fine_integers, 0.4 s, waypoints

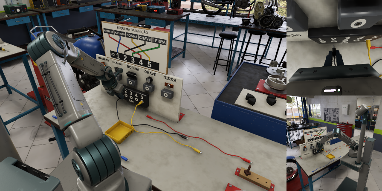R 600 244 91, 47 -8 -88, -16 -99 1, 11. Base. Camera -230 -280 714, 77 35 -54, 41 -91 -1
60020,24366,9072,29900,-2419,7609,1118,0,0,0

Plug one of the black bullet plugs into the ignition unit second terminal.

60623,24126,8400,29719,-3067,7697,0,-3,0,-1
